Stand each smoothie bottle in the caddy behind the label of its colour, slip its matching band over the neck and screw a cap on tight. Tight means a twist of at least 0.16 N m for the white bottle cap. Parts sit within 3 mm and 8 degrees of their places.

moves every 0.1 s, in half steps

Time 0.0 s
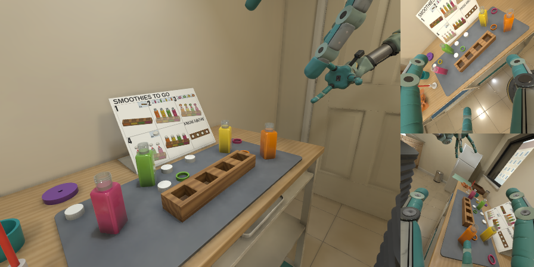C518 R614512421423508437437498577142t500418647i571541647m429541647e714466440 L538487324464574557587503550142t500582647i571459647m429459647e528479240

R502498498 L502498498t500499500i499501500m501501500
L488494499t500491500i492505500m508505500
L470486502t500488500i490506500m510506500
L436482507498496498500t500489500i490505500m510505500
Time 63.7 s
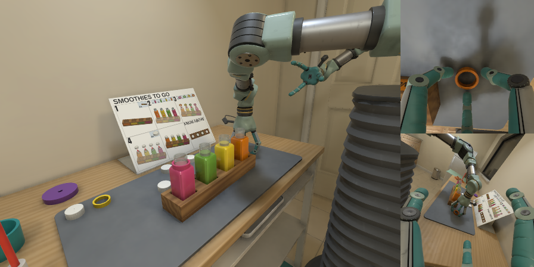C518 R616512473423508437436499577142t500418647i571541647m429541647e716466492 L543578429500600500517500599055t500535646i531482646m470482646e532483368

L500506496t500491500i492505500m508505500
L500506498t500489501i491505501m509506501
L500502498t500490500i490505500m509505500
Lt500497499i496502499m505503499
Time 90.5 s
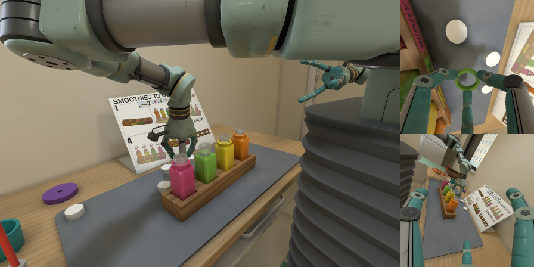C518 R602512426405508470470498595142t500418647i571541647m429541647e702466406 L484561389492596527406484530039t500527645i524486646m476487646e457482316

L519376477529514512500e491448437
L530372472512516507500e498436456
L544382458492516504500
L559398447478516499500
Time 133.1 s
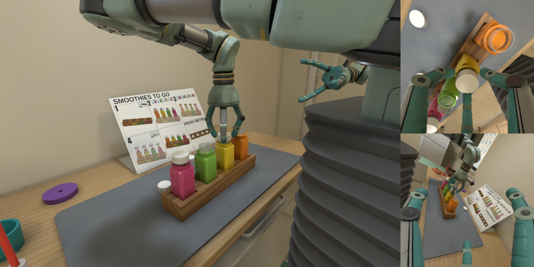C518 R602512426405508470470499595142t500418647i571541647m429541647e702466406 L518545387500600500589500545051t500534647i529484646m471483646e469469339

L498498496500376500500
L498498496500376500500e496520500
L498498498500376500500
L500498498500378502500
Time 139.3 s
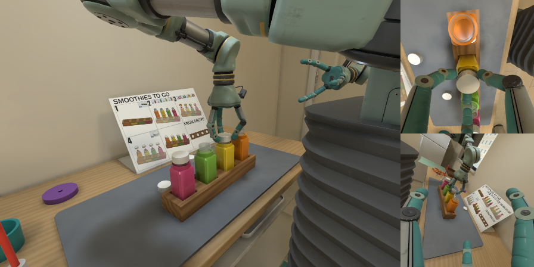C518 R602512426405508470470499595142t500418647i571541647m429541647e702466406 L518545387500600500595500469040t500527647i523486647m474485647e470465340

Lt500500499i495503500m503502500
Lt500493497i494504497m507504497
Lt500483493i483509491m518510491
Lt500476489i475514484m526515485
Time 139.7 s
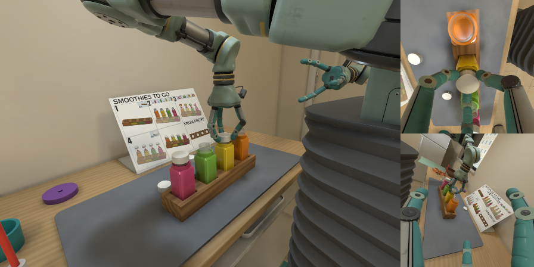C518 R602512426405508470470499595142t500418647i571541647m429541647e702466406 L518545387500600500595500469035t500525647i521488647m476486647e470465340

Lt500481492i479511489m521513489
Li480512489
hold
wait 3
L500498498500518500500
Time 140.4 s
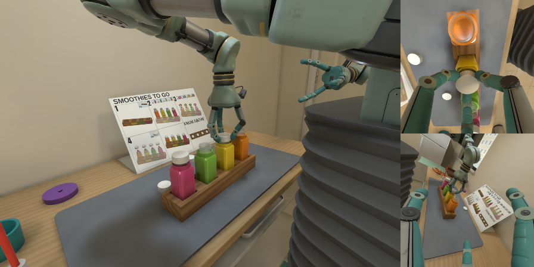C518 R602512426405508470470499595142t500418647i571541647m429541647e702466406 L518545387500600500595500469034t500524646i520488646m476486646e470465340

L500498498500534500500
L500498498500548500500
L498498498502550500500i480514488m523512488
L498496496502552500500t500479491i479517487m528512486
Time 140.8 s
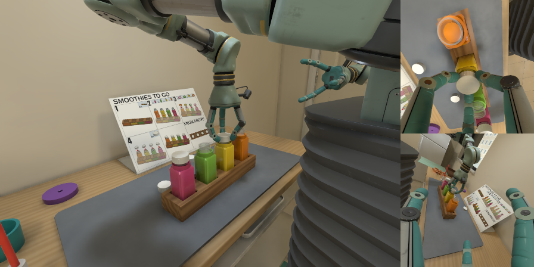C518 R602512426405508470470498595142t500418647i571541647m429541647e702466406 L518545387500600499587500451034t500524646i518486646m474489646e470464340

L498496496500550500500t500477489i479520485m533511483
L498498496500496500500t500476488i480522484m536509482
Li482524484m537507481
Li483525484m537505482
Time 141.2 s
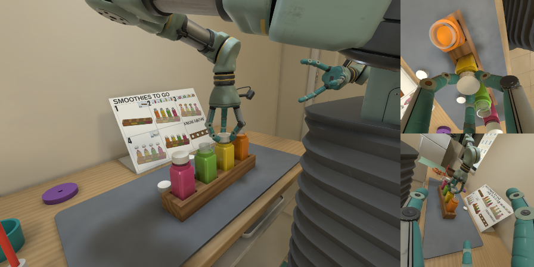C518 R602512426405508470470499595142t500418647i571541647m429541647e702466406 L518545387500600499579499439034t500524646i515484645m472492646e471464340

hold
hold
L500494498t499480490i481521486m531507485
L500492498t500491497i492509496m513504496
Lt500501500i501500500m499500500
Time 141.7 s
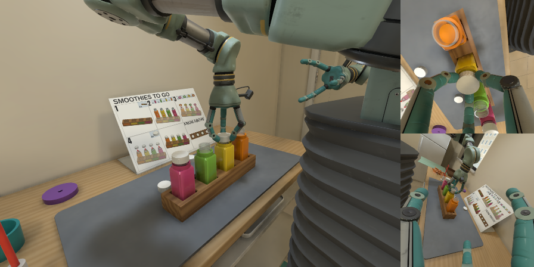C518 R602512426405508470470499595142t500418647i571541647m429541647e702466406 L518545387500600500582500443034t500524646i517485646m473490646e470464340

Lt500502500i502499500m499499500
Lt500503500i503499500m498498500
Lt500503500i503499500m498497500
Lt500510500i511496500m493493500
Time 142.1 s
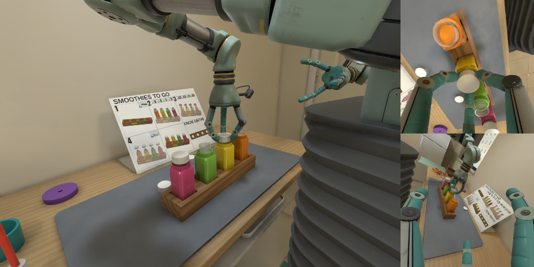C518 R602512426405508470470498595142t500418647i571541647m429541647e702466406 L518545387500600500582500443041t500528647i520484646m471488647e471464340

L498498498t500510500i511497500m495494500
Lt500507500i509498500m499496500
Lt500502500m501498500
L500492496i502500500
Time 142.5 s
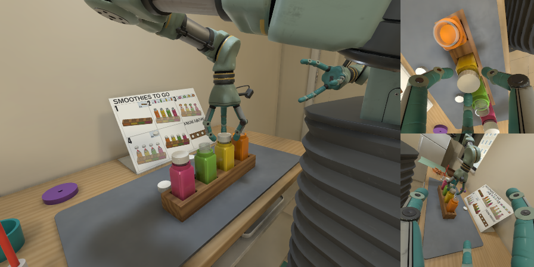C518 R602512426405508470470499595142t500418647i571541647m429541647e702466406 L518545387500600500582500442058t500537647i531481646m467482647e471464340

L500474496
L496456500504498500500
L481452513514490499500
L469460526526478497500
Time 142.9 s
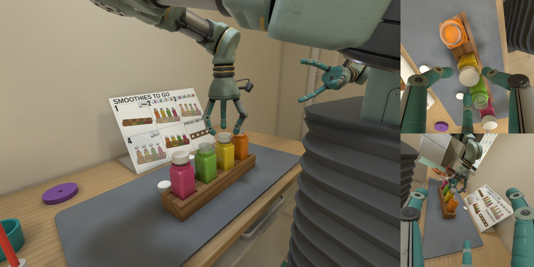C518 R602512426405508470470499595142t500418647i571541647m429541647e702466406 L518540388500600501582501443058t500537647i532481646m467482647e470461338

L456478538542460494500
L451490545553444491500
L445500549557424483500m501500500
L443504553552408473500
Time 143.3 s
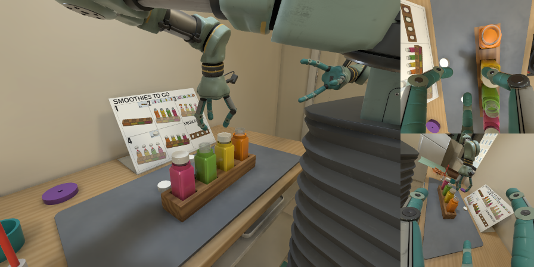C518 R602512426405508470470498595142t500418647i571541647m429541647e702466406 L511536396500597526594508467058t500537647i532481646m467482647e463465327

L441510559538394462500
L440518565523386453500
L440530565511384449500
L443542561507384446500
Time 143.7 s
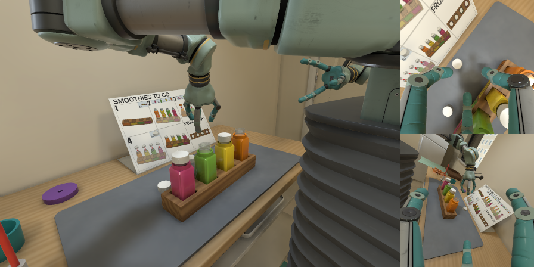C518 R602512426405508470470498595142t500418647i571541647m429541647e702466406 L499539409498589545591483539058t500537647i532481646m468482647e460477325

L449556553505386444500
L455564546499388448500
L464570536480392453500e527550558
L472570531462402460500e543528586
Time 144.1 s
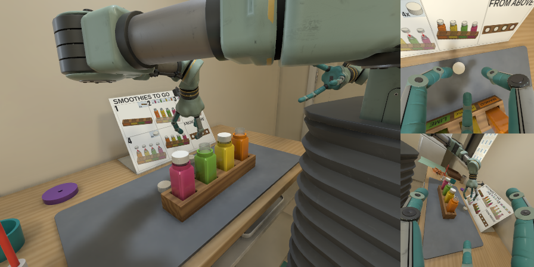C518 R602512426405508470470499595142t500418647i571541647m429541647e702466406 L490551418496591541536463586058t500537647i532481646m468482647e462489330

L483570525448416469500e560516607
L489570517445434479500
L495572512453454487500
L496572506466470494500
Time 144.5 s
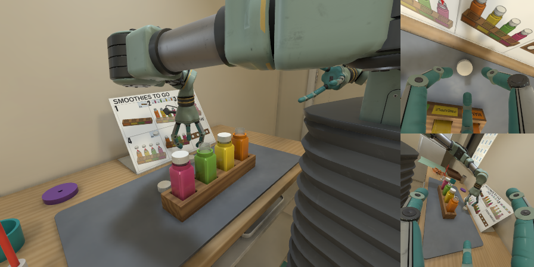C518 R602513426405508470470499595142t500418647i571541647m429541647e702466406 L488564421500600509490491599058t500537647i532481646m468482647e473492348

L498564500480484499500
L498542498
L498520496
hold
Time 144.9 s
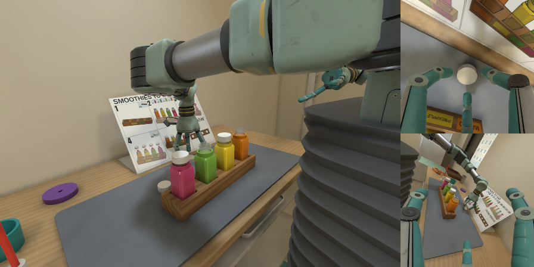C518 R602512426405508470470498595142t500418647i571541647m429541647e702466406 L488573421500600499483501598058t500537647i532481646m468482647e478497353

hold
L500504498502500500500
L500508498
L498516498
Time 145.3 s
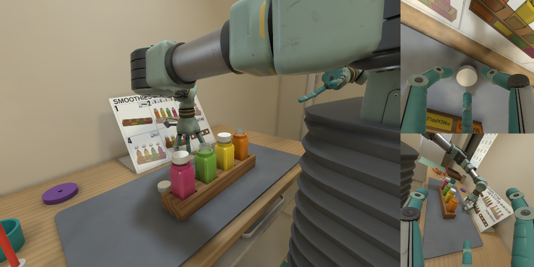C518 R602512426405508470470499595142t500418647i571541647m429541647e702466406 L488574421500600500483500599058t500537647i532481646m468482647e478498353

L498518496t500496500i497502500m503501500
L498518496t500494498i493504498m508504498
L500512496t500497500i498502500m503502500
L500508498t500491500i493505500m508505500
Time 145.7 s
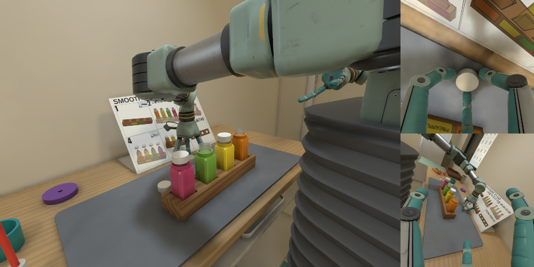C518 R602512426405508470470499595142t500418647i571541647m429541647e702466406 L487578421500600500483500598048t500533646i527484645m473484646e479500353

Lt500490501i492505501m509505501
L500502498t500489500i491505501m509505500
Lt500496499i495503499m505503498
Lt500488494i484509492m516510491
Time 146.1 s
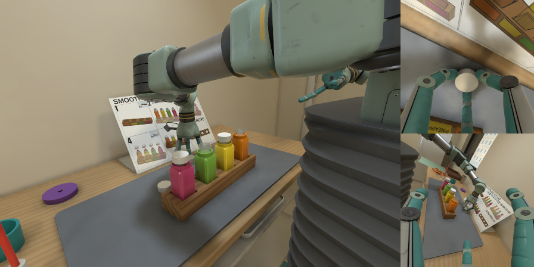C518 R602512426405508470470498595142t500418647i571541647m429541647e702466406 L487578421500600500483500598036t500526647i523486647m478487647e479500353

Lt500480489i474515484m526515483
Lt500478489i473516483m528516483
L500492496
L500472496504498500500i474515484m527515484
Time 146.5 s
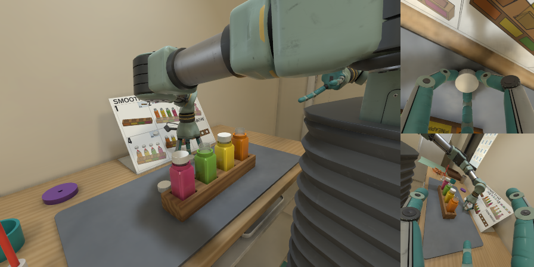C518 R602512426405508470470499595142t500418647i571541647m429541647e702466406 L488579421500600500483500599034t500525646i522487646m479488646e479500353

L500446496508496500500
L500418494526484501500
L501398490542470500500
L505392486558452495500
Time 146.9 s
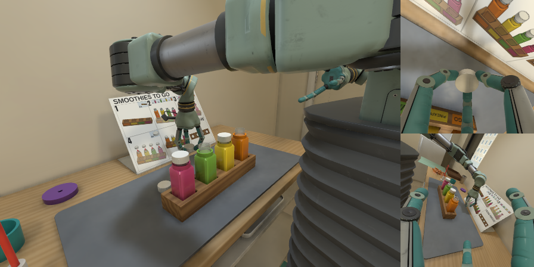C518 R602512426405508470470499595142t500418647i571541647m429541647e702466406 L488567421498599513475487596034t500525646i522487646m479488646e472495346

L511390485563438487500
L523386481555418475500
L535378480540404460500
L555376475523396447500
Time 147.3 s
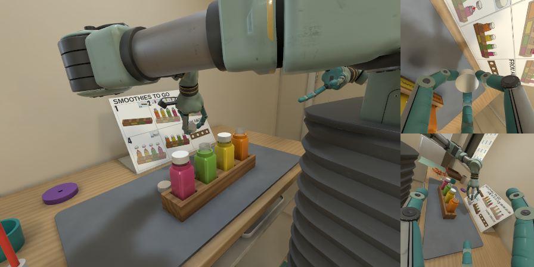C518 R602512426405508470470498595142t500418647i571541647m429541647e702466406 L492544419496589546427466560034t500525646i522487646m479488646e462494330

L574388468509394438500
L594408459501394436500
L609430454493394436500
L615456452475398445500
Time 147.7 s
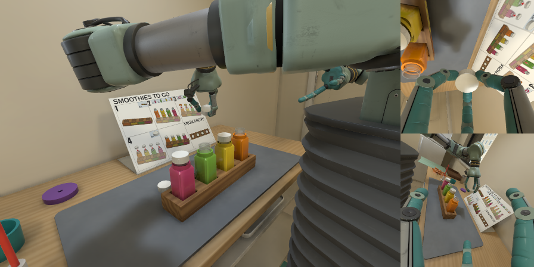C518 R602512426405508470470499595142t500418647i571541647m429541647e702466406 L506529413500589546400496508034t500525646i522487646m479488646e463491332

L613476456456406456500
L606496462439422471500
L596514465437436485500
L580538470446456495500
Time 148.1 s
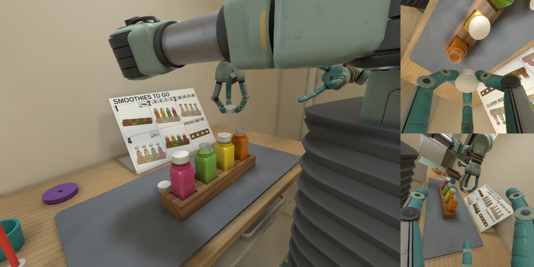C518 R602512426405508470470499595142t500418647i571541647m429541647e702466406 L527529405502599513412508453034t500525646i522487646m478488646e474488349

L559556475462472500500
L533558484478486501500
L513546491
L502526496
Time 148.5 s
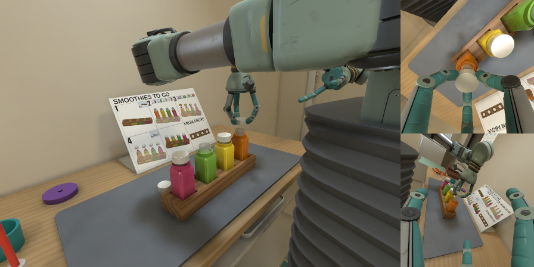C518 R602512426405508470470498595142t500418647i571541647m429541647e702466406 L533537402500600500417500444034t500525646i522487646m478488646e480491356

hold
L500502496
hold
hold
hold
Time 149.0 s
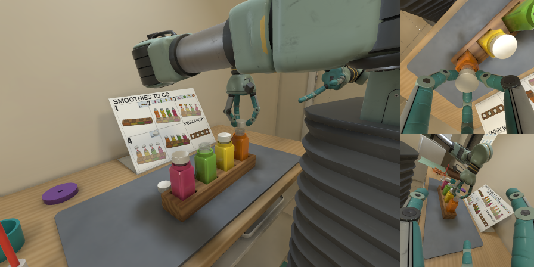C518 R602512426405508470470499595142t500418647i571541647m429541647e702466406 L533539402500600500417500444034t500525646i522487646m478488646e480493356

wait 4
L498498498i474516483m527514484
L498500500
L498504500
L498506502
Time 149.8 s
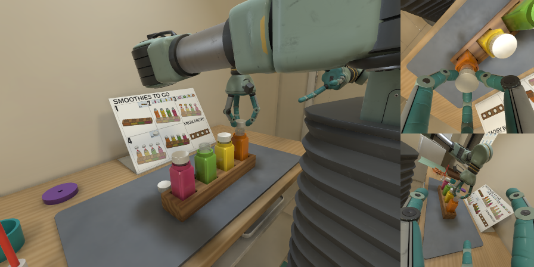C518 R602512426405508470470499595142t500418647i571541647m429541647e702466406 L533539402500600500417500444034t500525646i522487646m479488646e480493356

L498506500
L498506500
L498508498
L498510498
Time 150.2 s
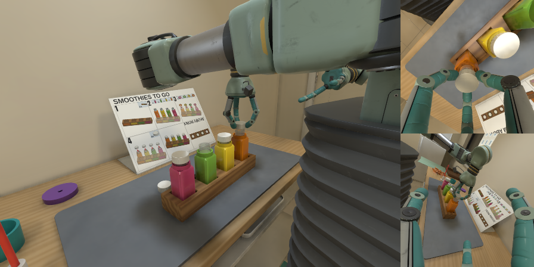C518 R602512426405508470470499595142t500418647i571541647m429541647e702466406 L532541403500600500417500444034t500525646i522487646m479488646e481494356

L500512498
L500512498
L500510496
L498508496
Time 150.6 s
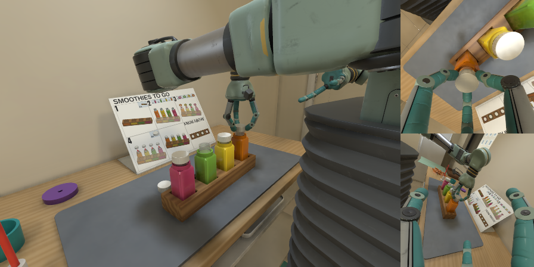C518 R602512426405508470470498595142t500418647i571541647m429541647e702466406 L533544403500600500417500444034t500525646i522487645m479488646e481496356

L498504498
L498502498
hold
hold
L498500498500524502500
